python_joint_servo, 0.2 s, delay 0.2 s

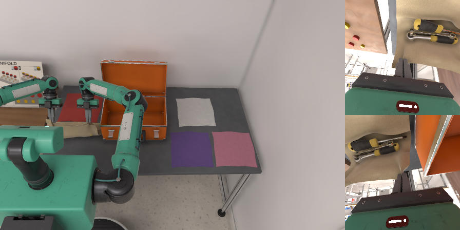R joints 95 7 -112 64 -47 95 -129, 579 -2 163, -58 1 -81, -1 -100 0, 2. L joints 92 30 -106 75 121 -103 43, 579 201 160, -60 0 -80, -1 -100 1, 1. Torso joints 710. Base. Camera -331 -364 1329, 64 -8 -77, -3 -100 8
right.servo_j([1.660, 0.120, -1.959, 1.112, -0.822, 1.659, -2.253])
right.gripper.move(0.002)
left.servo_j([1.606, 0.531, -1.847, 1.316, 2.105, -1.795, 0.758])
left.gripper.move(0.001)
torso.move(0.710)
base.move(0.000, 0.000, 0.000)

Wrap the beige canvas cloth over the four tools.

right.servo_j([1.660, 0.117, -1.958, 1.104, -0.822, 1.664, -2.256])
right.gripper.move(0.005)
left.servo_j([1.613, 0.531, -1.851, 1.319, 2.106, -1.788, 0.757])
left.gripper.move(0.000)
